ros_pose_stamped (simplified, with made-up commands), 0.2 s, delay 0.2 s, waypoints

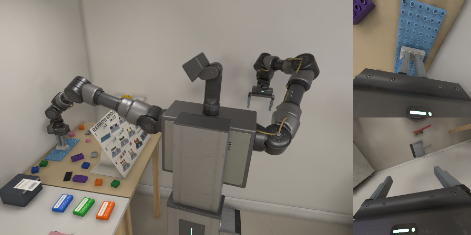R 562 -209 247, 0 0 -100, 0 100 0, 110. L 126 860 42, 0 0 -100, -15 99 0, 13. Base. Camera -839 -133 833, 85 26 -45, 30 -95 1
right_pose: {position: {x: 0.5624, y: -0.2086, z: 0.2474}, orientation: {x: 0.000, y: -1.000, z: -0.002, w: 0.000}}
right_gripper: {position: 0.1100}
left_pose: {position: {x: 0.1258, y: 0.8604, z: 0.0418}, orientation: {x: -0.078, y: 0.997, z: 0.000, w: 0.002}}
left_gripper: {position: 0.0134}
base: {forward: 0.0000, left: 0.0000, turn_left: 0.000}

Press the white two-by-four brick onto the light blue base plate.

right_pose: {position: {x: 0.5632, y: -0.2048, z: 0.2483}, orientation: {x: 0.000, y: -1.000, z: 0.000, w: 0.001}}
left_pose: {position: {x: 0.1258, y: 0.8598, z: 0.0390}, orientation: {x: -0.077, y: 0.997, z: -0.007, w: 0.000}}
left_gripper: {position: 0.0131}
